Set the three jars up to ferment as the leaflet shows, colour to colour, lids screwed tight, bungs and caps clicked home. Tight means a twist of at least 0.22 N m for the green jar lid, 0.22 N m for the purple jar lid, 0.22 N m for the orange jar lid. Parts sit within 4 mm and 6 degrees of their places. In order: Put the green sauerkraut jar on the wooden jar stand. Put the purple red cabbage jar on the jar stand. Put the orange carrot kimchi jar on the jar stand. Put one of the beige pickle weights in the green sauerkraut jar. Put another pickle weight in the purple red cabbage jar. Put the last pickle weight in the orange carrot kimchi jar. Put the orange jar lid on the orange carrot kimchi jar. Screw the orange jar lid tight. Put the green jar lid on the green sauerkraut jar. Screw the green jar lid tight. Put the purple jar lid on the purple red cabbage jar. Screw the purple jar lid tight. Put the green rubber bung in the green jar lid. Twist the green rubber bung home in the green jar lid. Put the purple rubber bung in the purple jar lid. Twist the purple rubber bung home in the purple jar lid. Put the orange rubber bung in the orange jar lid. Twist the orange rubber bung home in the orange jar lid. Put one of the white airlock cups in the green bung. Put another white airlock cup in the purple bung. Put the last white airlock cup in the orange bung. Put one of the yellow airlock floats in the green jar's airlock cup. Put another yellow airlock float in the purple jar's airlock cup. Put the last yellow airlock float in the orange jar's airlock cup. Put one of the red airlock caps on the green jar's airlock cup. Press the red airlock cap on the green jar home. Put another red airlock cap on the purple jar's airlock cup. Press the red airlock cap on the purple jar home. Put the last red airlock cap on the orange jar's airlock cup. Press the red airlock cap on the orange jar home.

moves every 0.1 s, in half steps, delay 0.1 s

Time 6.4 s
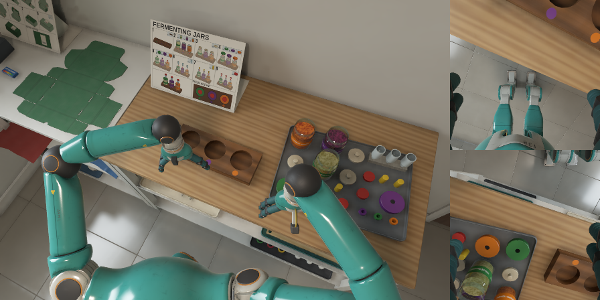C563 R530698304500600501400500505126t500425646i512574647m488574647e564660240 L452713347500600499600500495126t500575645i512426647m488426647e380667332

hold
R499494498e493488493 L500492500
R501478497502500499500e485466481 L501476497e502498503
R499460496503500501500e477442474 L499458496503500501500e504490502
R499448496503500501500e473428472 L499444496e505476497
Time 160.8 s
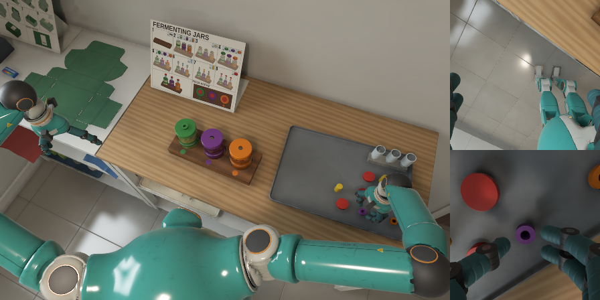C563 R606756320500600500555500417026t500479644i512522646m488522646e585654263 L374682353500600499599500511126t500575645i512426647m488426647e329650300

R500522500
R500512500
hold
hold
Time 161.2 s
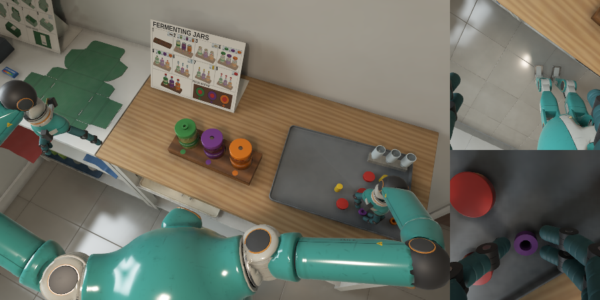C563 R606760320500600500555500417030t500476646i512523646m488523646e586655265 L374682353500600499599500511126t500575645i512426647m488426647e329650300

Rt500502500i500498500m500498500
Rt500506498i500496499m500496499
Rt500502500i500498500m500498500
Rt500507498i500495499m500495499
Rt500501501i500498501m500499501
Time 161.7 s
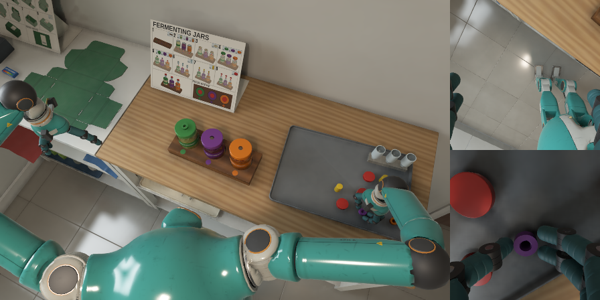C563 R606760320500600500555500417024t500480645i512520646m488520646e586655265 L374682353500600499599500511126t500575645i512426647m488426647e329650300

Rt500506498i500496499m500496499
Rt500514494i500488496m500489496
Rt500520491i500484494m500484494
Rt500520491i500484494m500484494
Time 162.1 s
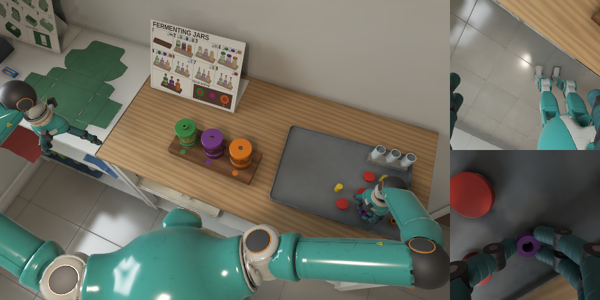C563 R606760320500600500555500417013t500486643i512515645m488517645e586655265 L374682353500600499599500511126t500575645i512426647m488426647e329650300

Rt500526486i500479491m500477490
Ri500481491
Rt500523488i500482492m500478491
Rt500519490i500485494m500482493
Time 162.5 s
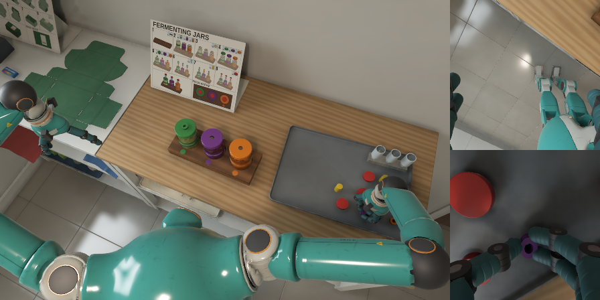C563 R606760320500600500555500417006t500490642i512512644m488514644e586655265 L374682353500600499599500511126t500575645i512426647m488426647e329650300

Rt500515492i500488495m500484494
Rt500513494i500490496m500486495
R500496500t500509496i500493497m500490496
R500480500499498498500t500508497i500494498
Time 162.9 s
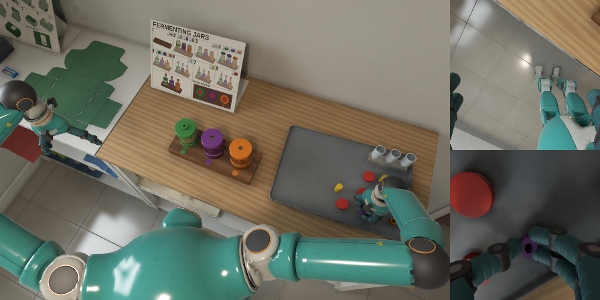C563 R606760320500600500555500417007t500489643i512512644m488514645e585655265 L374682353500600499599500511126t500575645i512426647m488426647e329650300

R495462503497496499500t500507497i500495499m500491497e496498478
R471450514498492501500t500507497i500496499m500492497
R445446528500486500500t500506498i500497499m500493498
R422454537500484500500t500506498i500497499m500494498
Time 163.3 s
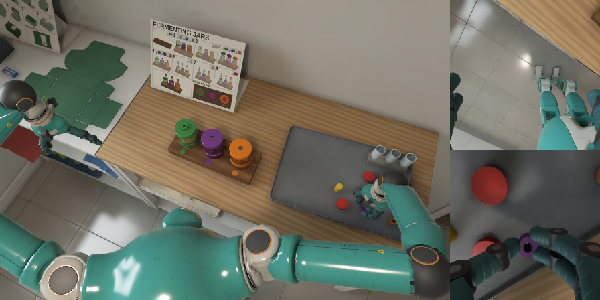C563 R600750323500600500560500420010t500487644i512513645m488514645e584654261 L374682352500600499599500511126t500575645i512426647m488426647e329649300

R410466543500482500500t500505498i500498499m500495498
R406474544500482500500t500505498i500499499
R406474544498484501500t500504499i500499500m500496499
R409474545499484503500t500503499i500499500
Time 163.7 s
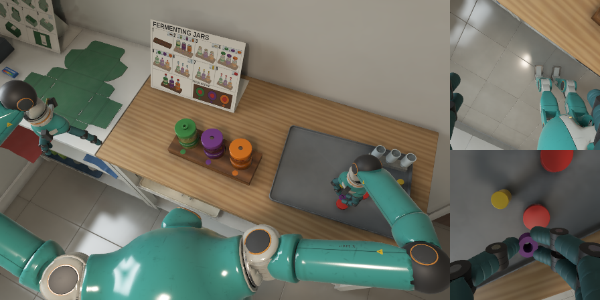C563 R580743332501600499570499428011t500486644i512514645m488515646e585654265 L374682353500600499599500511126t500575645i512426647m488426647e329649300

R409474545501482502500t500505498i500498499m500495498
R409474545500482500500t500504498i500498499
R406472544500484500500
R406472544500484500500i500499500
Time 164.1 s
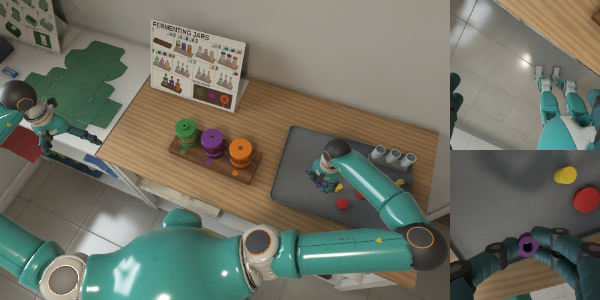C563 R560737342501600500578499438012t500486644i512514645m488516646e587656277 L374682352500600499599500511126t500575645i512426647m488426647e329649300

R407474546501482502500t500506497i500497499m500494498
R409474545501482502500t500508497i500496499m500493498
R408474543500484500500i500495498m500492497
R407474546500484500500t500509496i500494498m500491497
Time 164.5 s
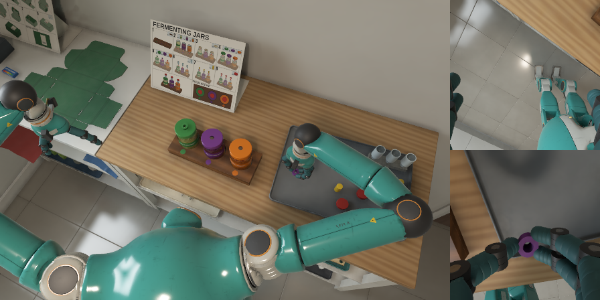C563 R540732352501600500586499448011t500486644i512514645m488516646e586661295 L374682352500600499599500511126t500575645i512426647m488426647e329649300

R407474546500484500500t500508497e471510598
R407474546500482500500i500495499m500492497
R407472546500482500500
R409474545500484500500t500507498i500497499m500493498
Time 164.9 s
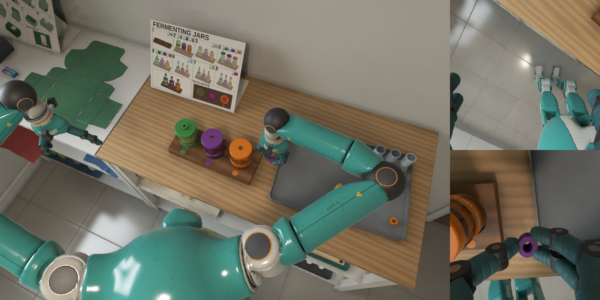C563 R520726362501600500591499459011t500487644i512513646m488515645e578663316 L374682353500600499599500511126t500575645i512426647m488426647e329649300

R406474544501484502500t500506498m500494498
R406474544501482502500t500505498i500498499
R406474544500482500500t500504498i500499499m500496498e425494575
R407472546500484500500t500503499i500499500m500496499
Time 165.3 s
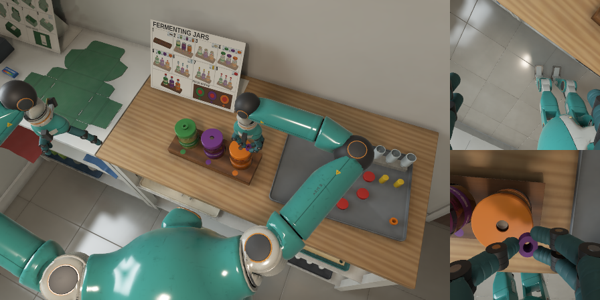C563 R500721372500600500596500471011t500486644i512514646m488515646e564663334 L374682353500600499599500511126t500575645i512426647m488426647e329649300

R407472546500484500500t500503499
R409476545501482502500t500505498i500498499m500494498
R410480543503482501500i500497499
R426502535502486499500t500505498i500498499m500494498
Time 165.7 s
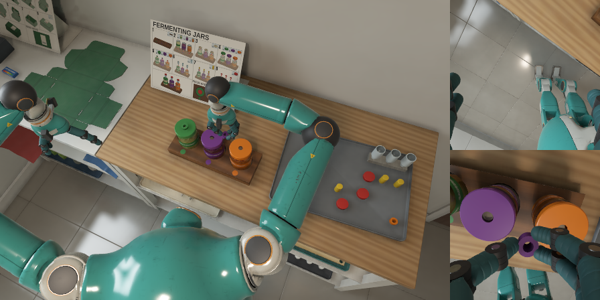C563 R480715382500600499599500484012t500486644i512514646m488516646e545663346 L374682353500600499599500511126t500575645i512426647m488426647e329649300

R446526526500488500500m500495498
R472536515501492502500
R492532506
R502518499
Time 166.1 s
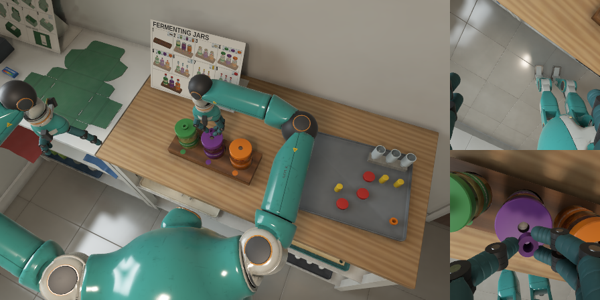C563 R473721385500600500599500490012t500486644i512514646m488516646e538666350 L374682353500600499599500511126t500575645i512426647m488426647e329649300

hold
hold
hold
R496510502
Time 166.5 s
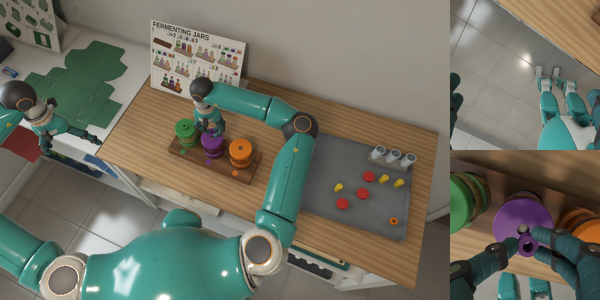C563 R473722385500600500599500490012t500486644i512514646m488516646e539666350 L374682352500600499599500511126t500575645i512426647m488426647e329649300

R493518503
R493524503
R496524502
R500522500
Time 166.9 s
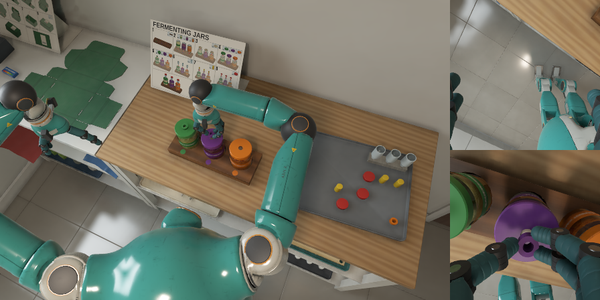C563 R472726386500600500599500489013t500486644i512515646m488516646e537669351 L374682353500600499599500511126t500575645i512426647m488426647e329649300

R502516499t500507498i500496499m500493498
Rt500508496i500495498m500491497
Rt500509496i500494498m500490497
Ri500495498
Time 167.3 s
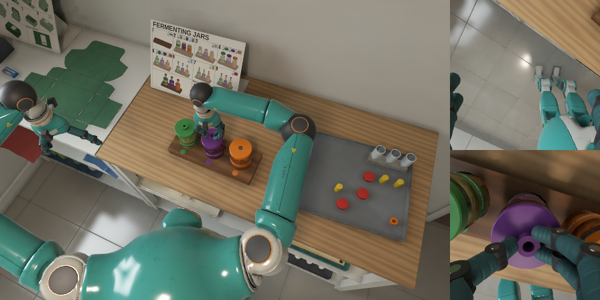C563 R472729386500600500599500489013t500485644i512515646m488517646e538670351 L374682353500600499599500511126t500575645i512426647m488426647e329649300

hold
R500500500t500510496i500494498m500489496
R500502500
R500504500
hold
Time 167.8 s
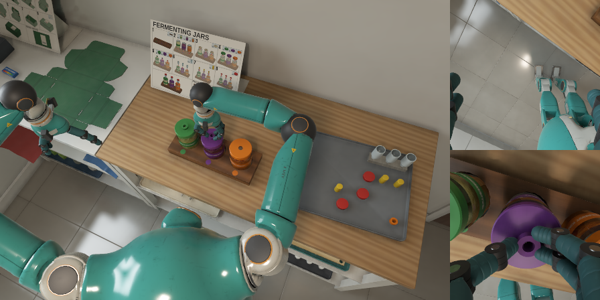C563 R472729386500600500599500489013t500485644i512515646m488517646e538670351 L374682353500600499599500511126t500575645i512426647m488426647e329649300

hold
Rt500508497i500495498m500492497
Rt500503499i500498499m500497499
R500500500t500499500i500501500m500501500
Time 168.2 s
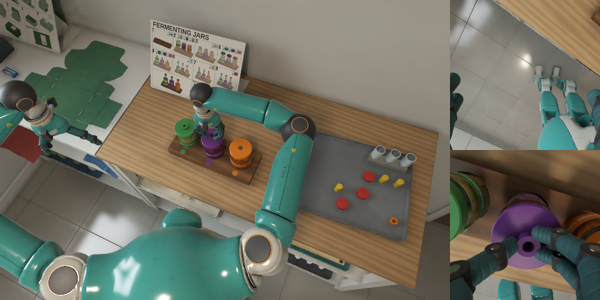C563 R472729386500600500599500490014t500485645i512515646m488517646e538670351 L374682352500600499599500511126t500575645i512426647m488426647e329649300

Rt500498500i500503500m500502500
Rt500497500i500504500m500503500
hold
Rm500502500
